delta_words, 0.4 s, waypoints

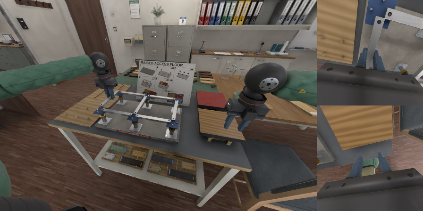R 308 331 296, 0 100 0, 97 0 -24, 42. L -295 348 556, 0 100 0, 97 0 -24, 17. Base. Camera 453, 0 60 80, 100 0 0

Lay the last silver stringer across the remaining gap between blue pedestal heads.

R right 0 tipaway 0 L down 2 near 2 tipaway 0 close 10
